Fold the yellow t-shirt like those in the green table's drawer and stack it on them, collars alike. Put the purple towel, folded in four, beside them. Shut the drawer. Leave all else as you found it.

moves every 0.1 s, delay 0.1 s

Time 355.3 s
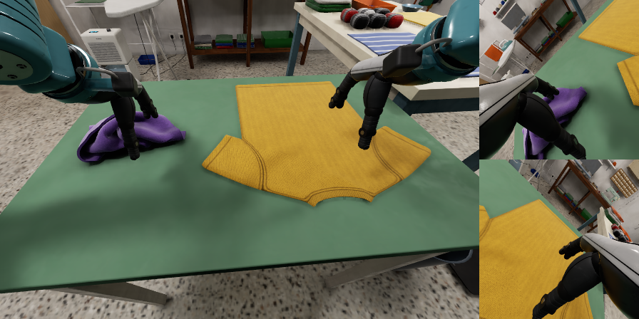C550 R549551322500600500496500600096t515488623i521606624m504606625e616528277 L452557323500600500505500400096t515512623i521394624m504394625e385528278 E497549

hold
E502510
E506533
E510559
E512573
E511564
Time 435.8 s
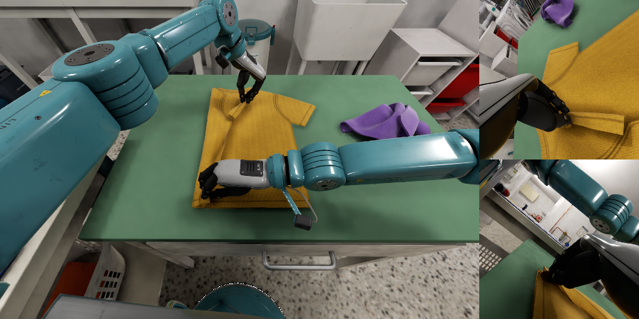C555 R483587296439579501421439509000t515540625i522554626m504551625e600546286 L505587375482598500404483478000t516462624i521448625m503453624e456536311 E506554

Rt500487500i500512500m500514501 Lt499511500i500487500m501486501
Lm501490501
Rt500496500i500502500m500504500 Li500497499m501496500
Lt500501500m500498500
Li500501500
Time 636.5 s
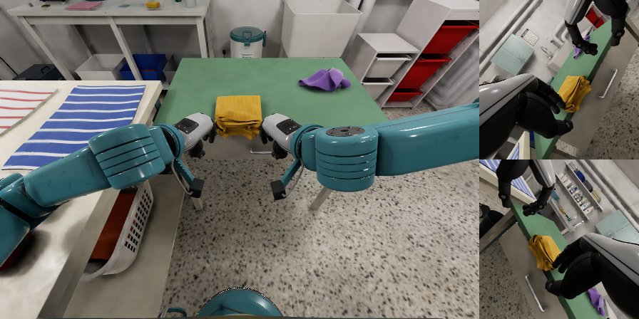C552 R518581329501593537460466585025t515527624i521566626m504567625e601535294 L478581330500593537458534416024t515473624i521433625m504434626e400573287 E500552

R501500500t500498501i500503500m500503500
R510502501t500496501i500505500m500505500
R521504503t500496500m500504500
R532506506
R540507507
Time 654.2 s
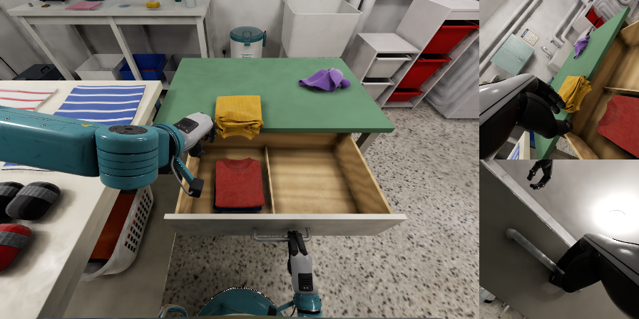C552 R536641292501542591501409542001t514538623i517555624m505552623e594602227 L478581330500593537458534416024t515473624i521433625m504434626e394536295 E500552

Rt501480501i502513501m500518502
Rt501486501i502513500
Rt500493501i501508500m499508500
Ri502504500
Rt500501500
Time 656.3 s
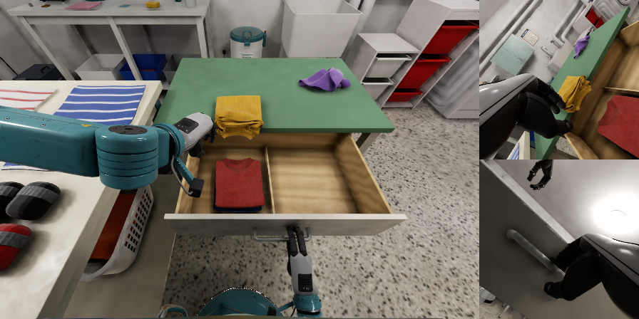C552 R536641292501542591501409542034t515523624i521572625m504571625e594603227 L478581330500593537458534416024t515473624i521433625m504434626e394536295 E500552

R503486479499500500500
R504477483497500500500
R505470493495499500500
R506468499495499500500
R506468500495500500500
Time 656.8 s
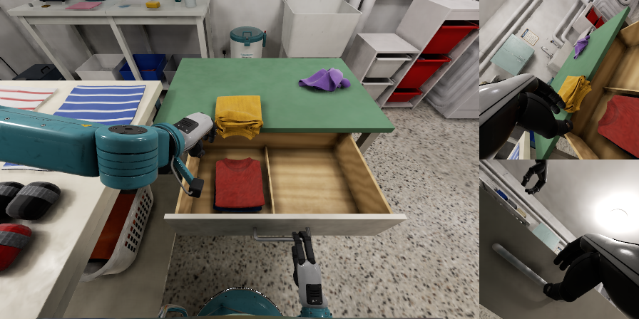C552 R538630286501547588501412547039t515520624i521575625m504574625e603596222 L478581330500593537458534416024t515473624i521433625m504434626e394536295 E500552

R505467500496500500500
R505469500496500500500
R503481500
R501493501
hold
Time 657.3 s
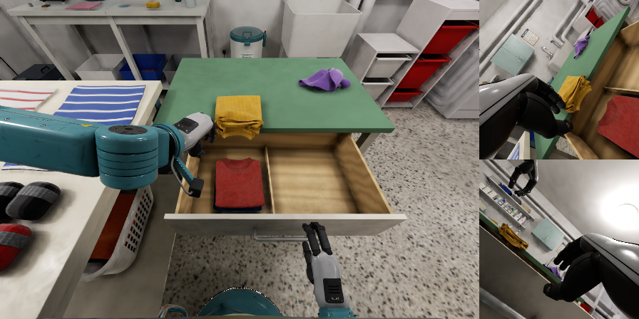C552 R540616285501553584501416553040t515520624i521575625m504574625e609591222 L478581330500593537458534416024t515473624i521433625m504434626e394536295 E500552

hold
R501494508499499499500t500497500i500502500m500503500 L500503503501500500500t500503500i500498500m500497500
R501488516498498497500t500491500i500508500m500509500 L500506506503500500500t500508500i500492500m500492500
R501483524498498496500t500486500i500513500m500514500e509493516 L500509509505499499500t500513500i500487500m500487500
R502479529498497496500t500488500i500512500m500512500e509492519 L500511512506499499500t500516500i500484500m500485500
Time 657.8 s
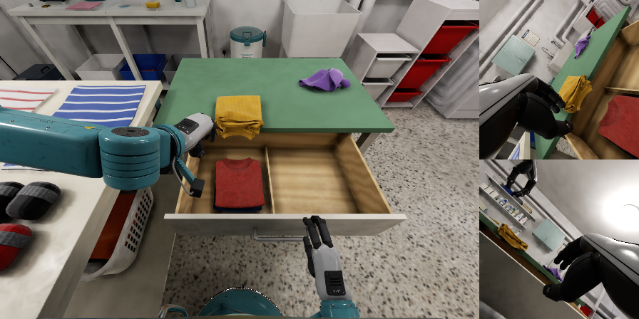C552 R540613290501555584498416555050t515515624i521580625m504580625e612589225 L478582332500592540458536417034t515478624i521428626m504428626e394538295 E500552

R502477531497497496500e509492519 L500512513506499499500t500516500i500485500m500485500
R500479532497497496500 L500513513506499499500
R495485534497497496500 L499512513507499499500
R490492535497496496500 L499512513507499499500e504509501
R487497535497496496500 L500512513506499499500
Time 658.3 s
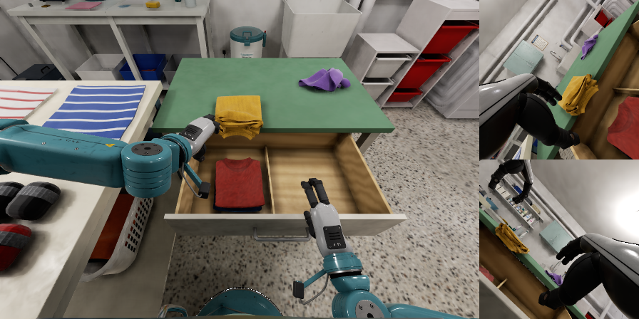C552 R540603308501559580488420559069t515505624i522589625m504589625e613588237 L478589340501586550461547421069t515495624i521411626m504411626e395544296 E500552

R486499535498497496500 L500512513506499499500
R485500535498497496500e487507527 L500513512507499499500
R485501535497497496500e488504529 L500513512507499499500
R486501536498497496500 L500513513507499499500
R485502535499497497500 L500513513507498499500
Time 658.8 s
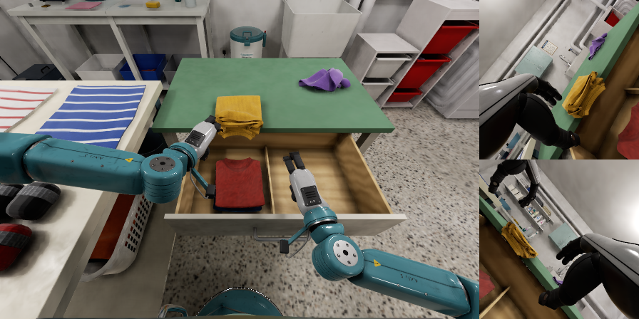C552 R532604327501563577478425562069t515505624i522589625m504589625e606592251 L478595347502580561464557426070t515496624i521411626m504411626e398551296 E500552

R485503535499497498500 L500513514507498500500
R485504534499498498500 L500513514506499499500
R484504534500498498500e482501524 L500513514506499499500
R484504534500498498500e482500525 L500513514507499499500
R484504534e481500523 L500513514507499499500
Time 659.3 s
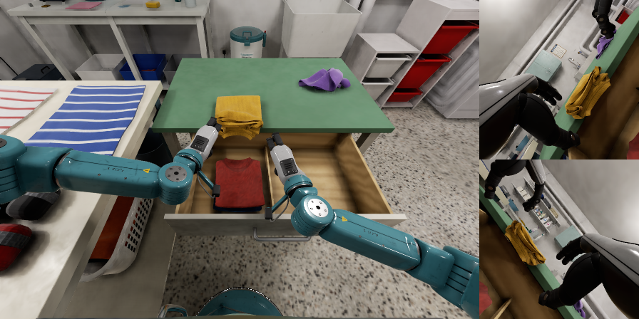C552 R524606347501564577472426562069t515505624i522589625m504589625e596593264 L478602355501572570466566433070t515496624i521411626m504411626e401559296 E500552

R485504533500498499500 L500513513507499499500
R488503525 L499510510506499499500
R493502516500499499500 L500507506
R497501508 L500503503502500500500
L500501501
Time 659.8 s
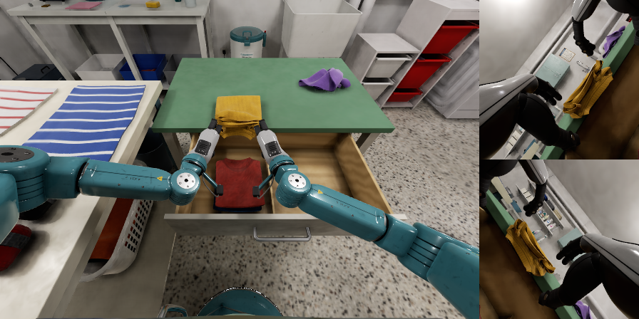C552 R518607360501564577469427561069t515505624i522589625m504589625e589593271 L478607361501565576468573439070t515496624i521411626m504411626e404563296 E500552

hold
hold
R500500504 L499500504e502496503
R500501508 L499500509
R501502512 L499501514499500500500
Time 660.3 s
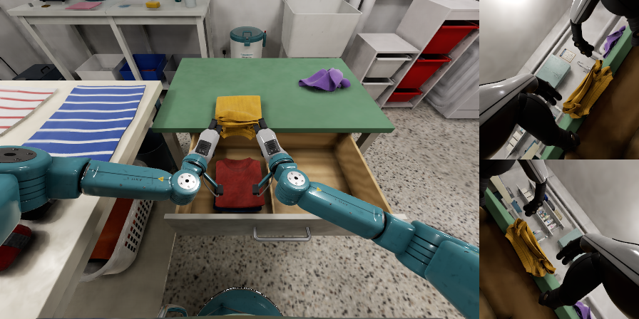C552 R518607362500564577469427561069t515505624i522589625m504589625e588593272 L478607362501564577468573440070t515496624i521411626m504411626e405562296 E500552

R501502515 L499501516
R501501516 L499500516
R501502516 L498501516
R501502516e495495509 L498501517
R501502516 L499501517
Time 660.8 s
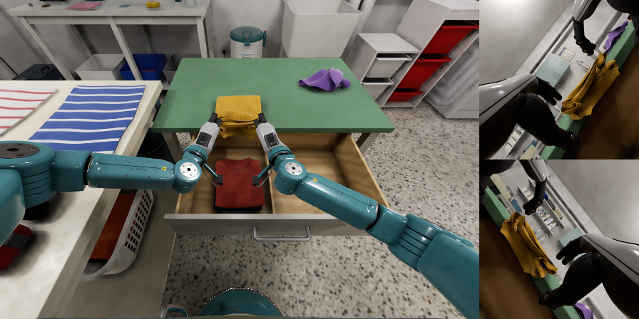C552 R519608370501564577469427561069t515505624i522589625m504589625e586591276 L477608371501565576468573439070t515496624i521411626m504411626e407562298 E500552

R501501516 L499500517
R500500516 L499501516e507497504
R499500516 L500500517e508497505
R500501516 L500501517e508499504
R499503515 L501503515e509501503
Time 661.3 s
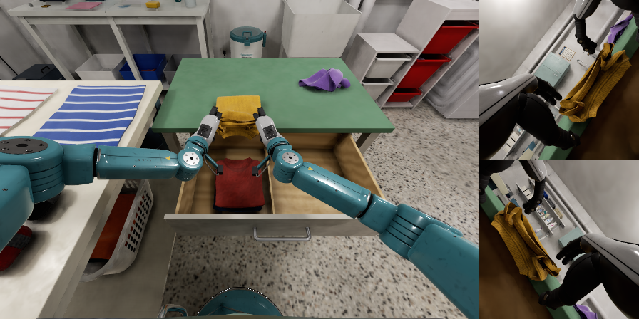C552 R519609379501564577469427561069t515505624i522589625m504589625e582589280 L477608380501565576468573439070t515496624i521411626m504411626e411561300 E500552

R498506512 L502505513
R498510507 L503511507
R498513503 L503515502
R498515501 L503516500
R497514500 L503516500
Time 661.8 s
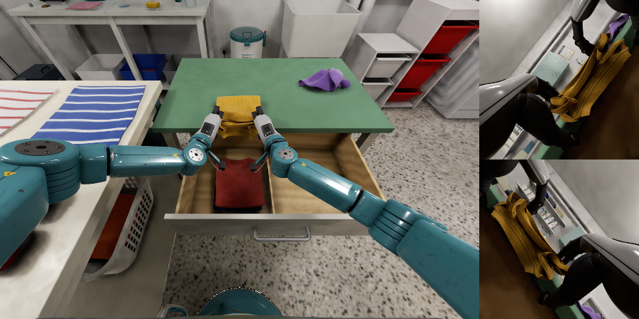C552 R518614383500564577469427561069t515505624i522589625m504589625e577591281 L478614384501565576468573439070t515496624i521411626m504411626e416565300 E500552

R498511499 L502513500
R499508499 L501508500
R499505500 L501505499
hold
Ri500499501 L500502500m500500499
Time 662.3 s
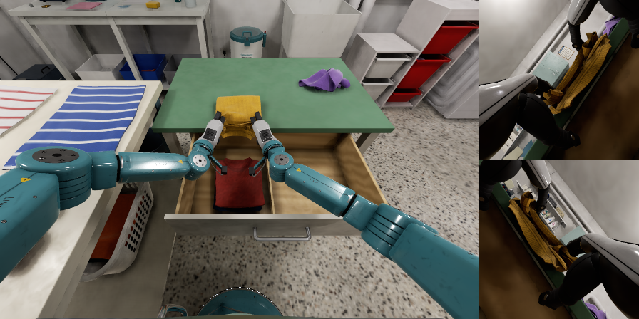C552 R517618383500564577469427561070t515505624i521590625m504590625e575592280 L479618385501564577468573439071t515496624i520409625m504410626e418568299 E500552

Ri500498501 Li501503500
Li501504500
Lm501501500
Rm501499500 Li501504500
Ri500497500 Li501504500
Rt500503500i500498500m500497500 Lt500498500i501506500m500502500
R500501500499501500500t500506500i500496500m500495500 Lt500495500i500503501m500505500
R500500500m500495500 L501501499i500502501
R500499500t500505500i500496500m500495500 L501500498t500495500m500505500
R501499499t500505500i500496500m500495500 L501499498t500496500i500501500m500505500
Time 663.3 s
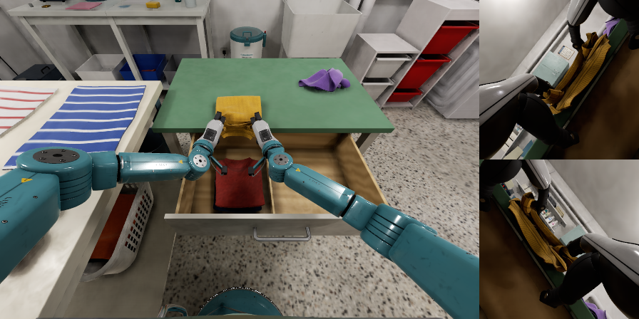C552 R517618383501564577470427561063t515510624i521589625m504586625e575592280 L479618384501564577469573439066t515492624i521409625m504413625e418568299 E500552

R500498499i500495500m500495500 L501499498t500496500i501500500m500505500
R499498499t500504500m500495500 L501498498t500496500m500505500
R499498499t500504500i500495500m500495500 L501498498t500496500m500505500e500495503
R500498498i500495500m500495500 L500498499t500496500m500505500e500495503
R500498498t500503500i500495500m500495500 L501498499t500497500m500505500
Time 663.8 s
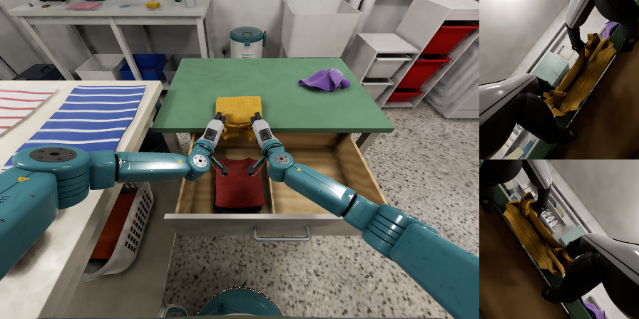C552 R517617382501564577470427562052t515516624i521584625m504580626e576592280 L480617383501564576468573439057t515486624i521409625m504418626e417566300 E500552

R499498499t500503500i500495500m500494500 L500498498t500497500m500505500
R499497499t500503500i500495500m500494500 L501497498t500497500m500506500
R499497498t500503500i501495500m500494500 L501497499t500497500m500506500
R499498498t500503500i501495500m500494499e503497503 L501498499t500497500m500506500
R499498499t500503500i500495500m500494499e503497503 L500498498t499497500m500506499
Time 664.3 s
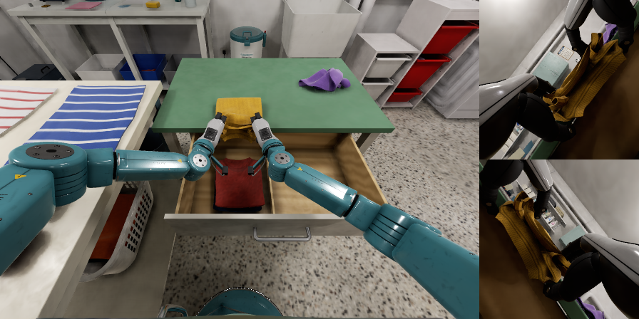C552 R516615381501564576470427562041t515520624i521578626m504573626e577591280 L480615382501564576468573439050t516482624i522409625m504425626e417565300 E500552

R500497499t500503500i500495500m500494500e502498501 L500498498t499497500m500506499
R500497499t500504500i500495500m500495500e501499500 L501497499t500497500m500506499
R499498498i500494500m500495500 L501497499t500497500m500505500
R499498499t500504500i500494500m500494500 L501498498t500497500m500505500
R499498499t500504500i500494500m500494500 L500498498t500497500m500505500
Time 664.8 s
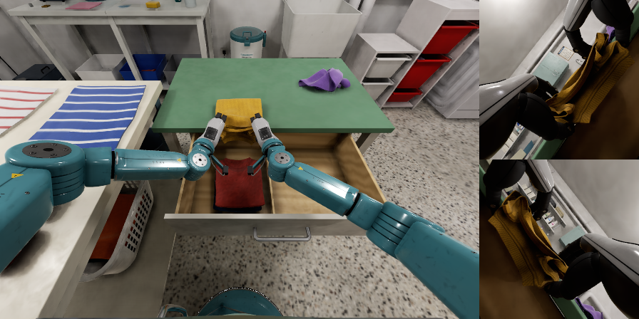C552 R516614380501564576470427562029t515524624i521570626m504565626e577591280 L481614381501565576468573439042t515477625i522409625m504432625e416565300 E500552

R500497499t500504500i500494499m500494499 L500498499t500496500m500506500
R500497498t500504500i500494500m500493499 L501498499t500496500m500506500
R499498498t500504500i500494500 L501497498t500496500m500506500
R499498498t500504500i500495500m500495500 Lt500496500m500506499
R499498499t500505500i500493500m500495500 L500498499t500496500m500507499
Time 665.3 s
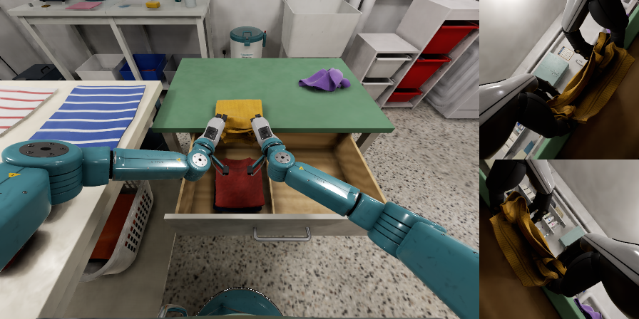C552 R516613380501564576470427562015t515530624i521562626m504557625e578591280 L481613380501564576468573439033t515472625i522409625m504439626e415564300 E500552

Rt500505500i500493500m500494500 L501499499t500496500m500506499
R500499500t500505500i500493500m500494500 Lt500496500m500506500
Rt500506500i500492499m500493499 Lt500496500m500506500
Rt500507499i500491498 L500500500t499495499m500507499
R500501500t500503499m500494498 Lt499495499m500508498
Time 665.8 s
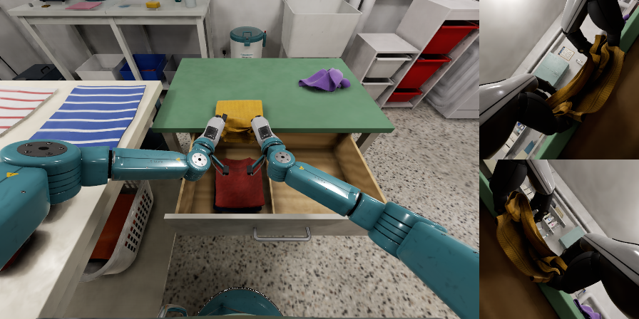C552 R516612379501564577470427562006t515533626i522556627m504552627e578591280 L481612380501564576468573439026t516468625i522409625m504445627e415564300 E500552

Rt501514496i499489496m500493497 Lt499495499m500504498
Rt502525491i498483493m501490495
Rt503534486i497477490m501488493 Lt500495500
Ri497478490
Lt500495499
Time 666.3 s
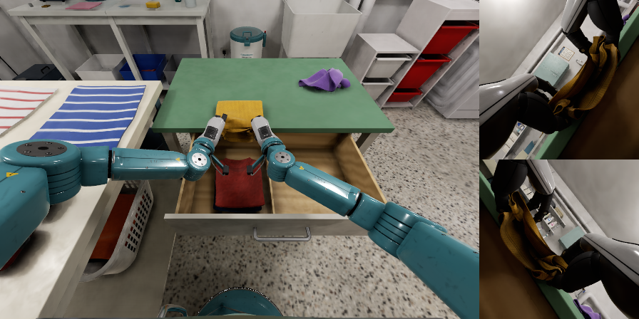C552 R516612379501564577470427561003t515534625i522553626m502550627e578591280 L481612380501564576468573439023t516466625i522409625m503446627e415564300 E500552

Ri497478489m503487493 Lt499493499
Rt504533485
Rm502487493 Lt499498499i500501500
Ri497478490 Lt500487495i499510500m501510496
Lt502477490i499517499m501513494
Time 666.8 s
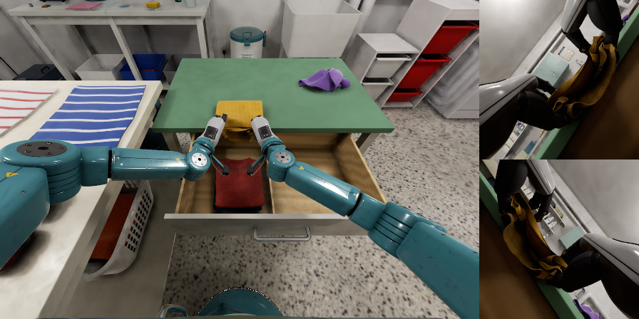C552 R516612379501564577470427562002t516535625i522553626m505551627e578591280 L481612380501564576468573439021t516463625i522410625m503445627e415564300 E500552

Rt503533486 Lt503471487i499520499m502515493
Lt502474488m502515493
Li500509499m502514493
Li500509498m501513494
Lt498486493i500511498m502507497
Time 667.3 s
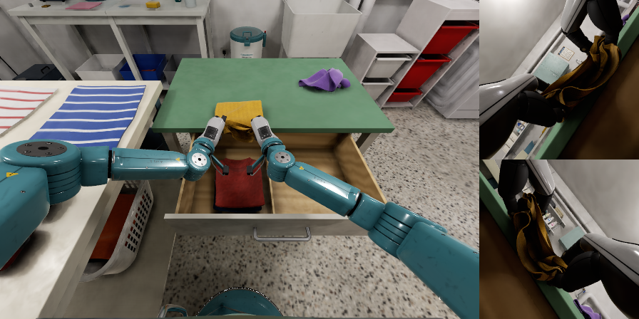C552 R515612379501564577470427561002t515534625i521553626m503551627e578591280 L481612380501564576468573439000t520445618i521424625m504458622e415564300 E500552

hold
hold
Lt498486493
Li500513498
hold
hold
Lt497486493
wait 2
Li499514497
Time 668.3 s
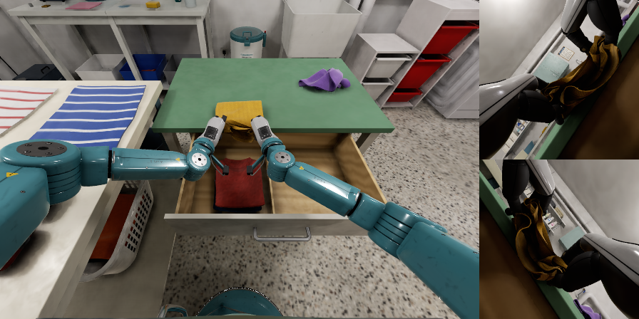C552 R515612379501564577470427562002t515534625i521553626m503551627e578591280 L481612380501565576468573439000t521442620i521422625m505459622e415564300 E500552

Lt497486492
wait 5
R501498501498500500500 L500497500499499500500
R501493501497500500500 L500492499497499500500
R501489500496500500500 L500488500496500500500
R500486500496500500500 L499485500496500500500
R500485500496500500500 L498485499496500500500
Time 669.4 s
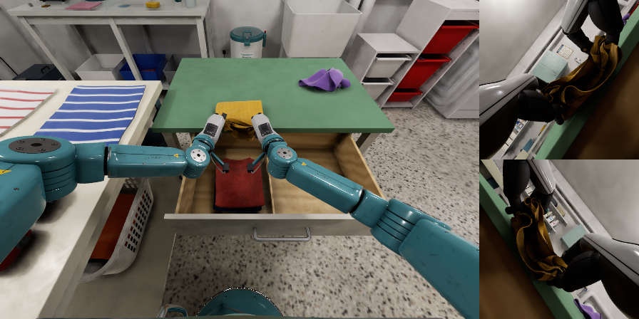C552 R516608379501568573470430565002t515534625i521552626m503551627e580588282 L481608380500568574468570436000t521442620i521423625m505459622e413560301 E500552

R500485500495500499500 L499485499496500500500
R500485500495500499500 L500485499495500500500e495484503
R501485499495500500500 L499484499495500500500e495482503
R501485499496500500500 L499484499495500500500e495484502
R500485500496500500500 L499485499496500499500e496486502
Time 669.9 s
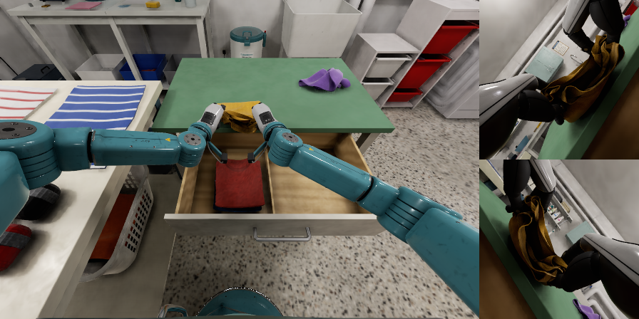C552 R516601379501574567470436571002t515534625i521552626m503551627e583583286 L480600379500574567468564430000t521442620i521423625m505459622e410552302 E500552

R500489500496500500500 L499489500497500500500e497490501
R500493500 L499493500498499500500e499494501
R500497500499500500500 L500496500
R501499500 L500499500499500500500
hold
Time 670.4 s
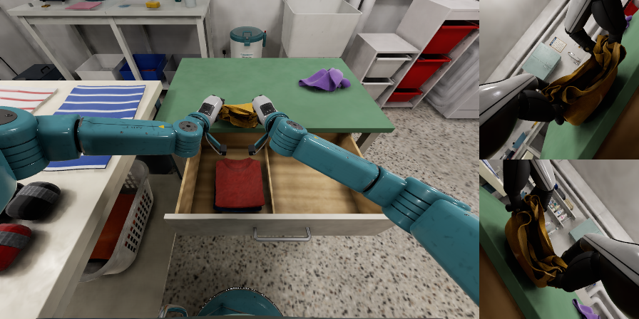C552 R516596378501577564469439573002t515534625i521552626m503550627e583580288 L480596379500577564469561427000t521442620i521423625m505459622e409549302 E500552

hold
R500500500
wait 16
R500495499498500500500 L500495499499500500500
R501490498496500500500 L499490498497500500500
R501485496495500500500 L499486496494500500500
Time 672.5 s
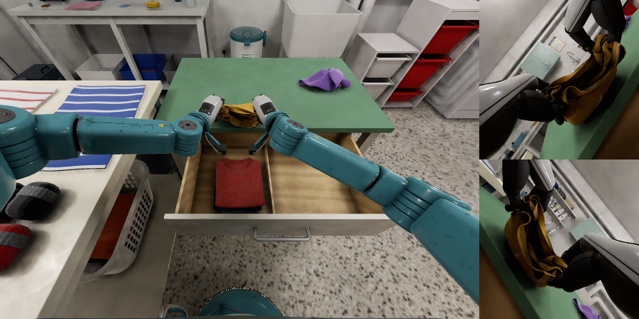C552 R516595378501578562470441575002t515534625i521552626m503550627e584578289 L480595378500578563469560426000t521442620i521423625m505459622e408547302 E500552

R500484495493500500500 L499484495493500500500
R500482495493500500500 L499482495493500500500
R500482495493500500500 L498482495493500500500
R501483494492500500500e502484508 L498483494492500500500e496478499
R501483492492500500500e502484508 L499484492492500500500
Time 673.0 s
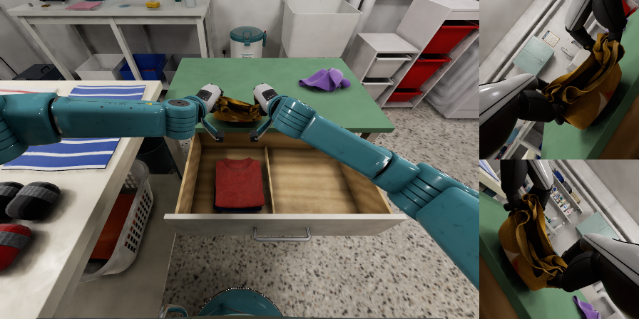C552 R516586375501585552470450581002t515534625i521552626m503550627e585571293 L479586375500585553468550419000t521443620i521423625m505459622e406537302 E500552

R501485489493500500500e502488506 L499485490493500500500
R500488487493500500500e502491504 L499488488494500500500
R500491485495501500500 L499491486495500500500
R501493484496501500500 L499493484496500500500
R501496483497500500500 L500495483496500500500
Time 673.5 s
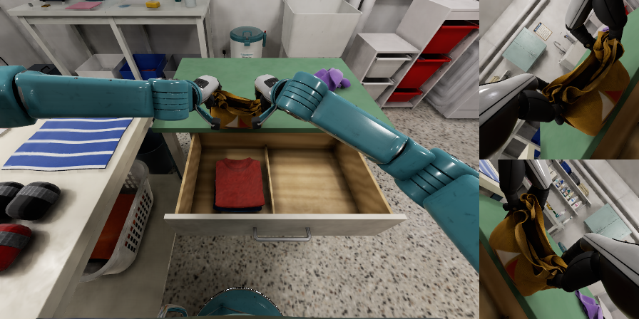C552 R516580368501591542470460587002t515534625i521552626m503550627e586567295 L479580368500591542468540414000t521443620i521423625m505459622e403531300 E500552

R500497483497500500500 L500497483497500500500
R500499483497500500500 L500499482497500500500
R500500482497500500500 L500500482497500500500
R500501482497500500500 L500500482497499500500e497495498
R500502482497500500500 L500501483e497495498
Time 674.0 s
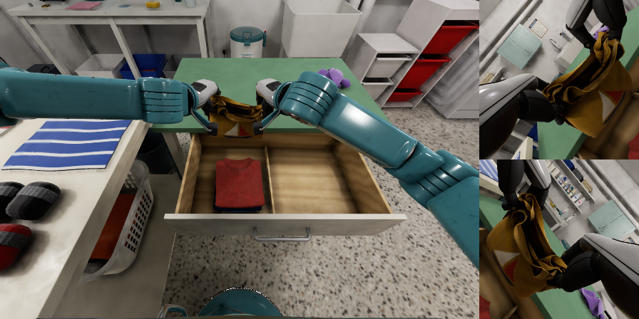C552 R516579358500593537471464589002t515534625i521552626m503550627e588568294 L479579358501593537468535412000t521443620i521423625m505459622e401529299 E500552

R500503483497500500500 L499503483498500500500
R500504483m502487493 L499504483497500500500
R500505483498500499500 L500506483
R501507484e504501497 L501507483498500500500
R500508484498500500500 L500508484
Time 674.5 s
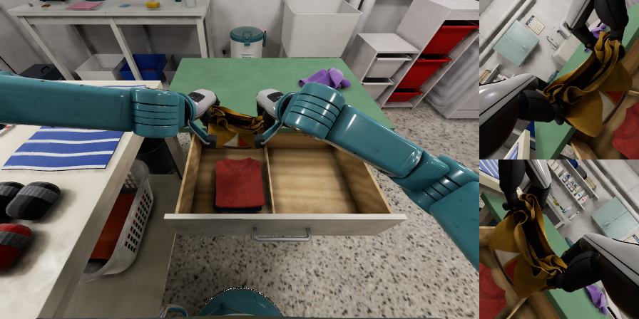C552 R516581349500594534470468590002t515534626i521552626m502549626e590570292 L479581349501594534468532411000t521443620i521423625m505459622e399529298 E500552

R500509484 L500509484499500500500
R500510484498500500500 L500510485498500500500
R500510485 L499510485
R500510485 L499510485e500503500
R500510485499500500500 L500510485499500500500
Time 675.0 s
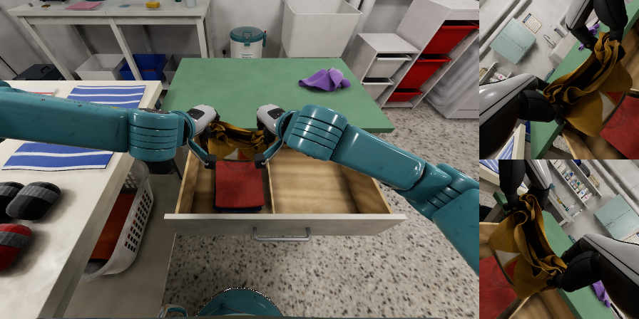C552 R516586340500595532470470591002t515534626i521552626m502549626e591573289 L479586340501595532468530410000t521443620i521423625m505459622e398532298 E500552

R501510485498500500500 L501510486498500500500
R500510485 L500510485
R500510485499500500500 L499510485
R500510485498500500500 L500510485499500500500
R500510485 L500510485498500500500
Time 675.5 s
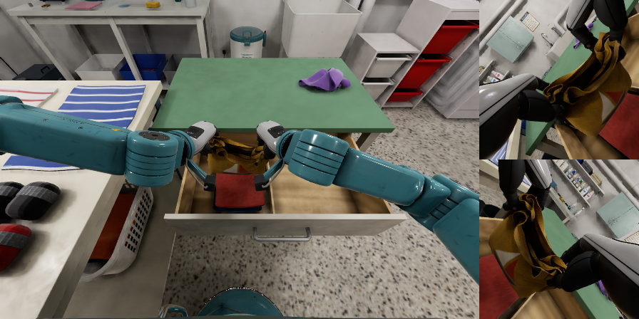C552 R516592332500596530470472591002t515534626i521552626m502549626e592577286 L479592332501595530468529410000t521443620i521423625m505459622e399536298 E500552

R500510486 L500510486
R500508489499500499500 L500508489
R500505493 L500505492e503501501
R500502497499500500500 L500502496499499500500
L500500499
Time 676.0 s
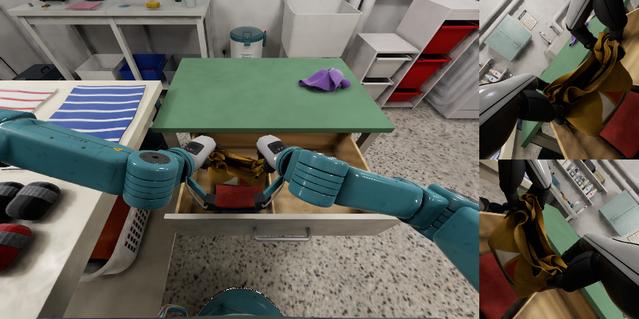C552 R516596326501596528470474592002t515534626i521552626m502549626e592580284 L479596326501596528468527409000t521443620i521423625m505459622e399538298 E500552

hold
hold
hold
R501503497 L500503498
R501506495 L500506495
R500509493 L500509493
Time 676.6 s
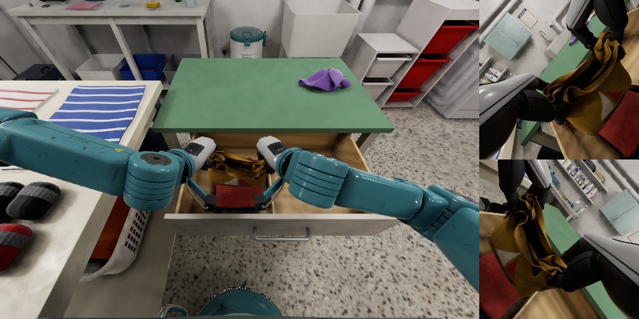C552 R516597325500596527470474592002t515534626i521552626m502549626e592580283 L479597326501596528469526409000t521443620i521423625m505459622e400539299 E500552

R500511491e504503495 L500510492
R501511491e504503495 L500511491500501501500
R501511491 L501511491
R500511492 L500512492
R500512492 L500512493
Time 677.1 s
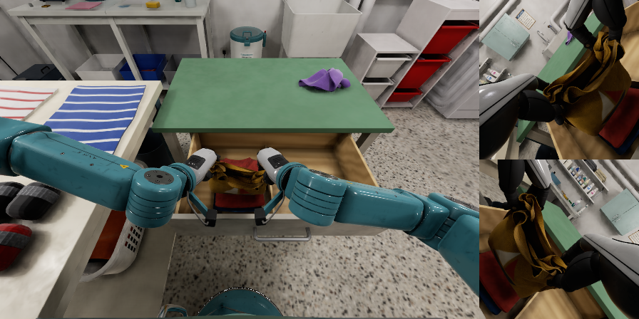C552 R516602321500596527470474592002t515534626i521552626m502549626e594583279 L479603321500596528467526409000t521443620i521423625m505459622e401544299 E500552

R500513494 L500512494
R501514496 L500514496e503507501
R501514499 L500515499
R500514501 L500514501
R500513504 L500512504
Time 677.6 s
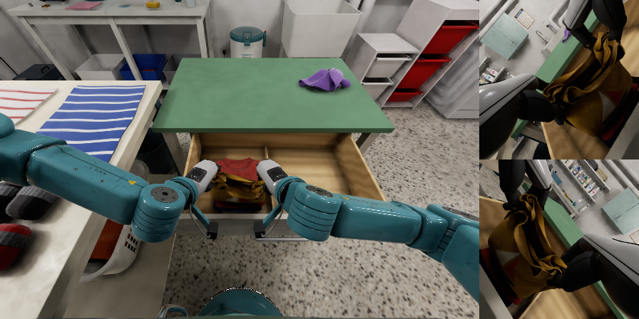C552 R516610318500596527470474592002t515534626i521552626m502549626e595586276 L479610319500596528467526409000t521443620i521423625m505459622e402549299 E500552

R500511507 L500511507
R500508510 L499508510
R500505513 L499504513
R500503514 L500503515
R500502514e501495505 L500503515e501496501
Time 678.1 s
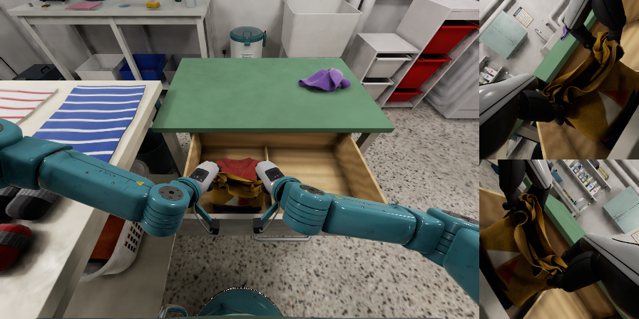C552 R516614324500596527470474592002t515534626i521552626m502549626e595586276 L479614324500596528467526409000t521443620i521423625m505459622e402550299 E500552

R500502514e501494505 L500503514e501495502
R500503514 L500503514
R500504514 L499504513
R500504514 L499504513
R501505513 L500505513
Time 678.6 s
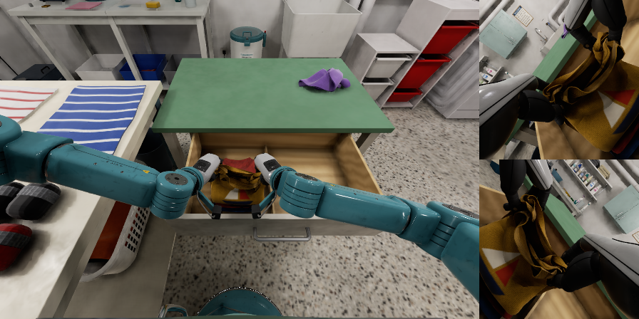C552 R516616331501596527470474592002t515534626i521552626m502549626e594584278 L479616332500596528467526409000t521443620i521423625m505459622e403549299 E500552

R501507512 L500507513
R500508512 L500508512
R500508512 L500507512
R500507512 L500507512
R500507512 L500508512e504500502
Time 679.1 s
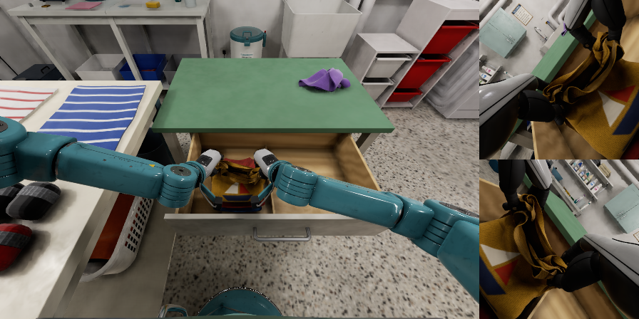C552 R516620338501596527470474592002t515534626i521552626m502549626e593584279 L479620339500596528467526409000t521443620i521423625m505459622e404551299 E500552

R500508512 L500508512
R500509512 L500508512
R500509511 L499509511
R500509510 L499510510
R500510509 L500510509
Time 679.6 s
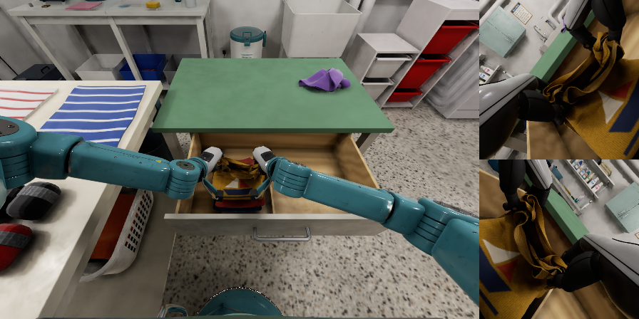C552 R516625344500596527470474592002t515534626i521552626m502549626e591585280 L479625345500596528467526409000t521443620i521423625m505459622e406552300 E500552

R501511509e498500502 L500510509
R501512509e498500502 L500511509
R500511509e497501501 L500512509
R500511508e496502501 L500511509
R500512508 L499511508
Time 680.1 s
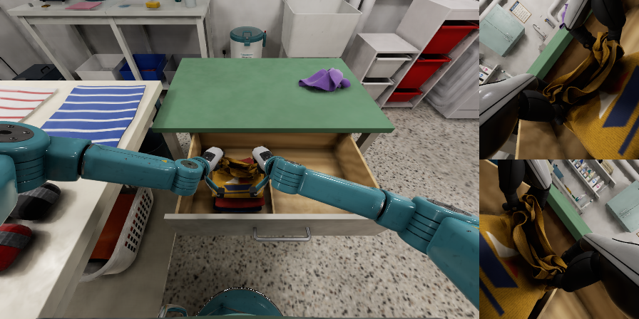C552 R516631349500596527470474592002t515534626i521552626m502549626e589585281 L479631350500596528467526409000t521443620i521423625m505459622e409556300 E500552

R500512508 L499512507
R500512506 L500512507
R501510504 L500509505
R500507503 L500506503e504501501
hold
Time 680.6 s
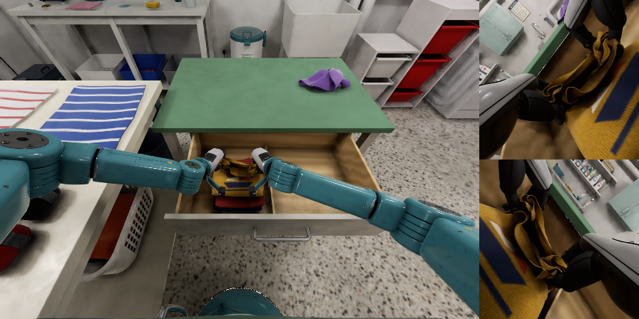C552 R516636353500596527470474592002t515534626i521552626m502549626e586586281 L479636353500596528467526409000t521443620i521423625m505459622e411559300 E500552

L500501501
R501501500
hold
hold
R500497498 L499497497
